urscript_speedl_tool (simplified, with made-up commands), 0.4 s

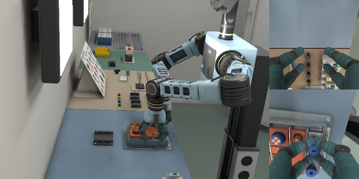R 178 767 1534, 0 100 0, 99 0 17, 0, tips 19 -6 130, 19 4 131, -19 6 131, -19 -5 130. L 113 669 1205, 0 100 0, 100 0 5, 37, tips 19 27 131, 19 -26 131, -19 -27 131, -19 26 131. Base. Camera 1722, 2 36 93, 100 -6 0

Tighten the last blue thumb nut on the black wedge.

right: speedl(in_tool([0.000, 0.000, 0.000, 0.00, 0.00, 2.01]), a=5)
right: rq_move(254)
right: set_thumb([0.000, 0.000, 0.000])
right: set_index([0.000, 0.000, 0.000])
right: set_middle([0.000, 0.000, 0.000])
right: set_ring([0.000, 0.000, 0.000])
left: speedl(in_tool([0.000, 0.000, 0.000, 0.00, 0.00, 0.00]), a=5)
left: rq_move(170)
left: set_thumb([0.000, 0.000, 0.000])
left: set_index([0.000, 0.000, 0.000])
left: set_middle([0.000, 0.000, 0.000])
left: set_ring([0.000, 0.000, 0.000])
set_base([0.000, 0.000, 0.000])
